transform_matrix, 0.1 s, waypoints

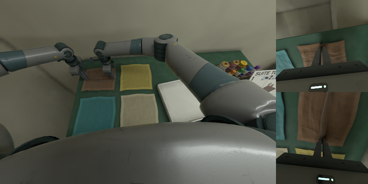R 590 139 21, 0 0 -100, 100 -5 0, 6. L 603 343 20, 0 -1 -100, 100 -5 0, 8. Base. Head -7 63. Camera 119 -5 650, 45 -6 -89, -12 -99 0
right matrix: 0.053 0.999 0.004 0.590 0.999 -0.053 -0.002 0.139 -0.002 0.004 -1.000 0.021; gripper: 0.006
left matrix: 0.054 0.999 -0.003 0.603 0.999 -0.054 -0.006 0.343 -0.006 -0.003 -1.000 0.020; gripper: 0.008
base: 0.000 0.000 0.000
head: -0.121 1.100

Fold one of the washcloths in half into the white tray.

right matrix: 0.056 0.998 -0.002 0.590 0.998 -0.056 0.005 0.138 0.005 -0.003 -1.000 0.048; gripper: 0.005
left matrix: 0.058 0.998 0.001 0.603 0.998 -0.058 -0.006 0.344 -0.006 0.001 -1.000 0.047; gripper: 0.005
